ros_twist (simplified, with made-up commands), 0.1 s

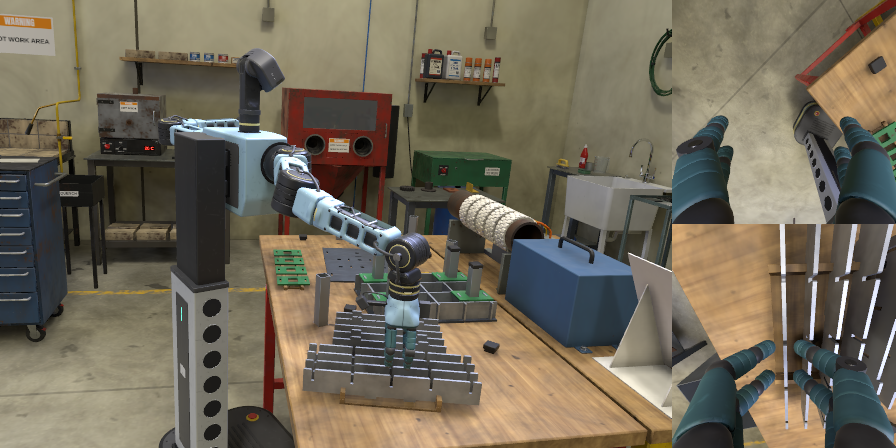R 18 -764 104, 0 0 -100, 63 78 0, 18, tips 19 -16 131, 19 18 131, -19 18 131, -19 -18 131. L 271 507 233, 0 0 -100, 41 -91 0, 112, tips 19 66 131, 19 -66 131, -19 -66 131, -19 66 131. Base. Camera -640 -1457 619, 56 79 -25, 82 -56 6

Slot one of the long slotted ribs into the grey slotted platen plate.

right_twist: {linear: {x: 0.000, y: 0.000, z: 0.000}, angular: {x: 0.00, y: 0.00, z: 0.00}}
right_gripper: {position: 0.013}
right_thumb: {thumb_x: 0.000, thumb_y: -0.030, thumb_z: 0.020}
right_index: {index_x: 0.000, index_y: 0.036, index_z: 0.020}
right_middle: {middle_x: 0.000, middle_y: 0.036, middle_z: 0.020}
right_ring: {ring_x: 0.000, ring_y: -0.036, ring_z: 0.020}
left_twist: {linear: {x: 0.000, y: 0.000, z: 0.000}, angular: {x: 0.00, y: 0.00, z: 0.00}}
left_gripper: {position: 0.112}
left_thumb: {thumb_x: 0.000, thumb_y: 0.000, thumb_z: 0.000}
left_index: {index_x: 0.000, index_y: 0.000, index_z: 0.000}
left_middle: {middle_x: 0.000, middle_y: 0.000, middle_z: 0.000}
left_ring: {ring_x: 0.000, ring_y: 0.000, ring_z: 0.000}
cmd_vel: {linear: {x: 0.000, y: 0.000}, angular: {z: 0.00}}
